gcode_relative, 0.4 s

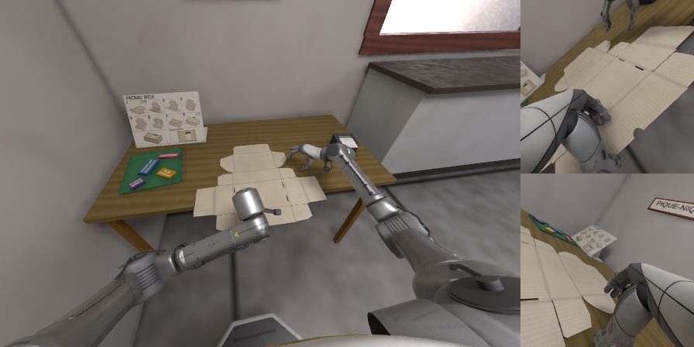R 761 -323 865, 34 30 -89, 69 56 45, 68, tips 12 9 134, 25 94 136, 6 93 135, -11 94 131. L 501 -66 829, -12 3 -99, -98 17 13, 61, tips 12 -14 134, 24 -90 135, 6 -90 135, -11 -92 131. Base. Head -11 44. Camera 135 -18 1444, 70 -13 -70, -19 -98 0

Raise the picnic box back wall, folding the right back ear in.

T1 G91 G1 X7.7 Y19.6 Z-21.8 A4.2 B-6.7 C8.8 S69.5
T2 G91 G1 X-0.7 Y-0.3 Z-22.3 A0.0 B0.0 C0.0 S63.9
